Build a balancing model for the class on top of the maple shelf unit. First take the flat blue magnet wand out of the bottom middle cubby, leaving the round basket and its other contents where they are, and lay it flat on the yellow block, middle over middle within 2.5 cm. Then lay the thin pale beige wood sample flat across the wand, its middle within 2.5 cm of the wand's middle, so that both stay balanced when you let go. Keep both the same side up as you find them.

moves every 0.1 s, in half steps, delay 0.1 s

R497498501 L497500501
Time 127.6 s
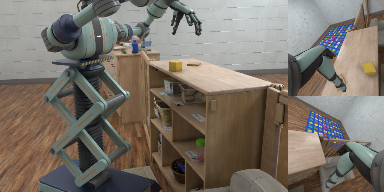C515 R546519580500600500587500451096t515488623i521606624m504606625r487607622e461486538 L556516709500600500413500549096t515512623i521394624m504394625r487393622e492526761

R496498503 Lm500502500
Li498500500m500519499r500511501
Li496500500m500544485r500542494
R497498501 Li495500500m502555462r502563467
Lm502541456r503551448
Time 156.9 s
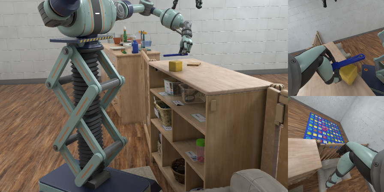C515 R546492579500600500587500451096t515488623i521606624m504606625r487607622e461459538 L553561685469592477480517596013t518472606i517434609m506455562r490456555e499489757

L487524495498498499500
L491518500
L494512503
L495506504
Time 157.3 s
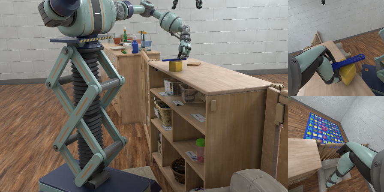C515 R546492579500600500587500451096t515488623i521606624m504606625r487607622e461459538 L551567683469592476479518596013t518472606i517434609m506455562r490456555e499491756

L494506503t500491496i502511496m500500501
Lt500489495i502513495
Lt500488495i502514494
Lt500486494i503516493
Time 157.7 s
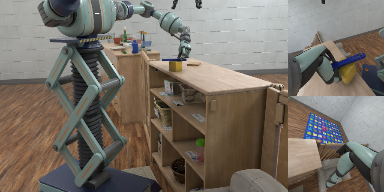C515 R546492579500600500587500451096t515488623i521606624m504606625r487607622e461459538 L551568683470592476479518596013t518472605i517433609m506455563r490456555e500492756

Lt500484493i503518491
hold
L495502504t501484493
L495500504t501487495i503514494
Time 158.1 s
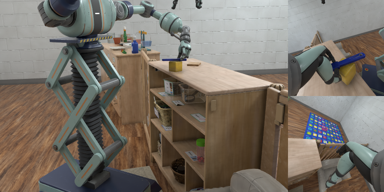C515 R546492579500600500587500451096t515488623i521606624m504606625r487607622e461459538 L551568683470592476479518596013t518472605i517433609m506455563r490456555e500491756

Lt500496498i501505498
Lt500500499i500500501
L494500503t500501499i500499500
Lt500502500i500499500
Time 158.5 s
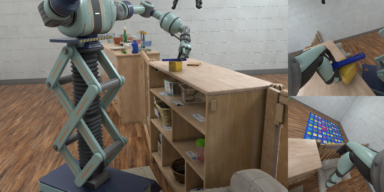C515 R546492579500600500587500451096t515488623i521606624m504606625r487607622e461459538 L551568683469592476479518596014t518472605i517432609m506455563r490456555e500491756

hold
L496498503t499504501i499497500
Lt499507501i499494499m500501503r500501503
Lt499507501i499493499m500500506r500501505
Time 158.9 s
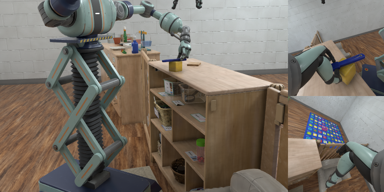C515 R546492579500600500587500451096t515488623i521606624m504606625r487607622e461459538 L551568683469592476479518596017t518475605i517431609m506455563r490456555e500491756

Li500496499m500500506r500501505
Lt499502500m500500506r500501505
Lm500501505r500501505
Lm500501504r500502504
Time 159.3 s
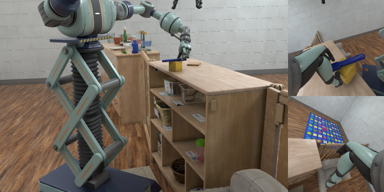C515 R546492579500600500587500451096t515488623i521606624m504606625r487607622e461459538 L551568683469592476479518596027t517482606i516425608m506456571r490458562e500492756

L494492503r500502503
L494486503t500502501i500498500r500501502
L495478504m500500501
L496470507499502497500
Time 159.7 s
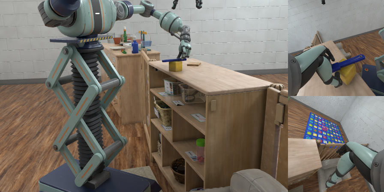C515 R546492579500600500587500451096t515488623i521606624m504606625r487607622e461459538 L551566683469592476479518596028t516483607i516424608m506456574r490460566e499490757

L500470513500506496500t499504503i499496503
L503476520502506492500t500501500i500499500
L506486528501508489500t499503503i499497503
L509494534500510487500i499498503
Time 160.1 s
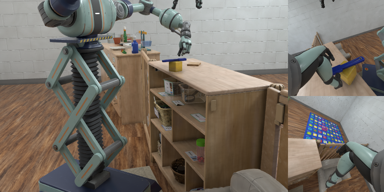C515 R546492579500600500587500451096t515488623i521606624m504606625r487607622e461459538 L553561686472593477482518597032t516486609i516421610m506456574r490460566e498487757

L512496538501512485500t499506508i499495508
L510498537503512486500t500504506i500498502
L510498537504510484500t500504506i500496505
L510498537502510483500i500499501
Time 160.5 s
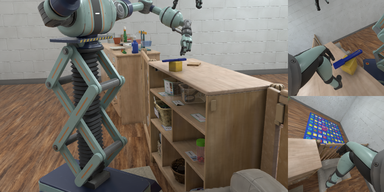C515 R546492579500600500587500451096t515488623i521606624m504606625r487607622e461459538 L556560693480596480492518598039t515490615i515417615m506456574r490460566e497485757

L510498537501512485500t500503505i500496507
L510500537503512486500t500502503i500499503
L510500537503510486500t500503504i500496506
L512498538503510486500t500501502i500499501
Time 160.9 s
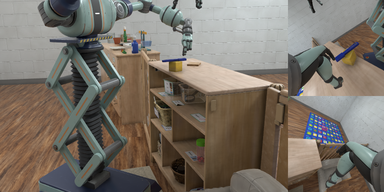C515 R546492579500600500587500451096t515488623i521606624m504606625r487607622e461459538 L560560701491598483502517599044t515494620i515413621m506456574r490460566e497484757

L510498537503512486500t500503503i500496504
L511500535503512486500t500501501i500500501
L510500537502512483500t502504502i500497502
L511502540502512483500t501501501i500500501
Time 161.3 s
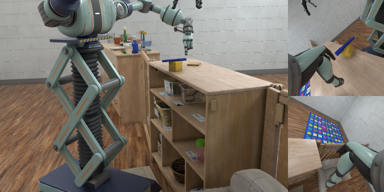C515 R546492579500600500587500451096t515488623i521606624m504606625r487607622e461459538 L564560709500599486512514598049t515496623i515409625m506456574r490460566e496484758

L514504543503512481500t500504501i500496501
L515510549504514479500t498500500i500500501
L519516555505516478500t499503500i500497500
L520522558503518477500t499506500i500495500
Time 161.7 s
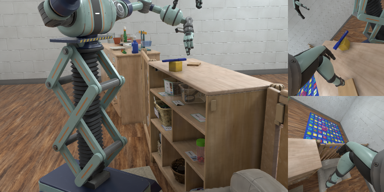C515 R546492579500600500587500451096t515488623i521606624m504606625r487607622e461459538 L570562720515598487525509596053t515499625i515407626m506456574r490460566e496486758

L517522554502516479500t500509500i500491499
L515520546503514481500t500510498i500490498
L509512534503510486500i501493498
L503508520503506490500
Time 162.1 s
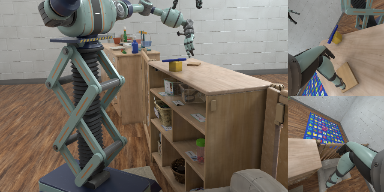C515 R546492580500600500587500451096t515488623i521606624m504606625r487607622e461459538 L575566730528595486536503593066t515508624i515398625m506456574r490460566e498489757

L497502510
hold
hold
hold
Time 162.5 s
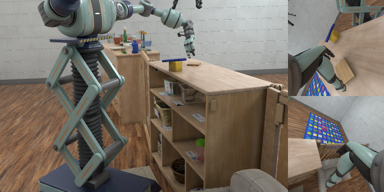C515 R546492579500600500587500451096t515488623i521606624m504606625r487607622e461459538 L576567733531594487538500592071t515512623i516394623m506456574r490460566e498490757

hold
hold
hold
hold
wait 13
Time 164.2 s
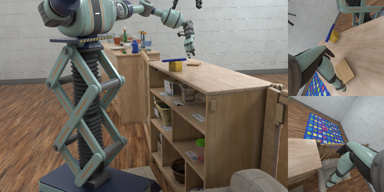C515 R546492579500600500587500451096t515488623i521606624m504606625r487607622e461459538 L576567733531594487538500592071t515512623i516394623m506456574r490460566e498490757

hold
hold
hold
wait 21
L496504498
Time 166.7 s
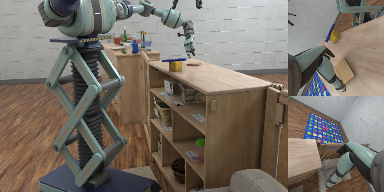C515 R546492579500600500587500451096t515488623i521606624m504606625r487607622e461459538 L576567733531594487538500592071t515512623i516394623m506456574r490460566e498490757

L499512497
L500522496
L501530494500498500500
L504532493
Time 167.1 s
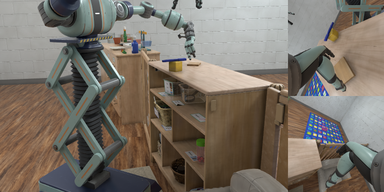C515 R546492579500600500587500451096t515488623i521606624m504606625r487607622e461459538 L578571732531594487538501593071t515512623i516394623m506456574r490460566e499492757

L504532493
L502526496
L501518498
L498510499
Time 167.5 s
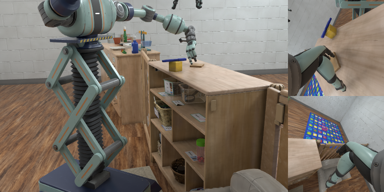C515 R546492579500600500587500451096t515488623i521606624m504606625r487607622e461459538 L580578731531594487537501593072t515512623i515393623m506456574r490460566e502499755

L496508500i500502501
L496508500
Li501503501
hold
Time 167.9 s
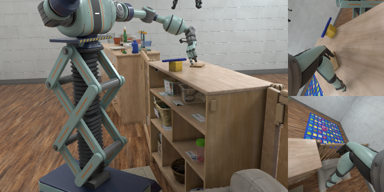C515 R546492579500600500587500451096t515488623i521606624m504606625r487607622e461459538 L580578731531594486537501593072t515512623i514392623m506456574r490460566e502500755

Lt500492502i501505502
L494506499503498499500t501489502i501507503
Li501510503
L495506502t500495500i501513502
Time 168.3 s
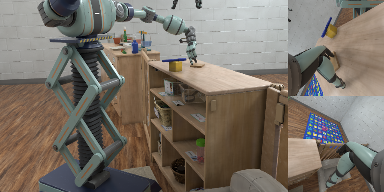C515 R546492579500600500587500451096t515488623i521606624m504606625r487607622e461459538 L580578731531594486537502593064t515504624i514393623m506456574r490460566e502500755

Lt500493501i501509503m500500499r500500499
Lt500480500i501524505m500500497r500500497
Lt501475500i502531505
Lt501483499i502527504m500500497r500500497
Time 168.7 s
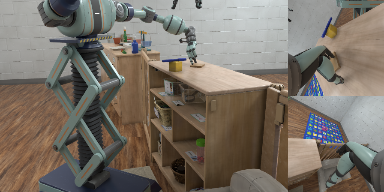C515 R546492579500600500587500451096t515488623i521606624m504606625r487607622e461459538 L580578730531594485537502593046t515489625i513399625m506456572r490460564e502500755

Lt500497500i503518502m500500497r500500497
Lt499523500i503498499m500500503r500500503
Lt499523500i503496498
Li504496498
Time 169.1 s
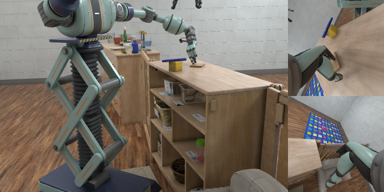C515 R546492579500600500587500451096t515488623i521606624m504606625r487607622e461459538 L580577730532594485536502593044t515490626i512406626m506457572r490460564e502500755

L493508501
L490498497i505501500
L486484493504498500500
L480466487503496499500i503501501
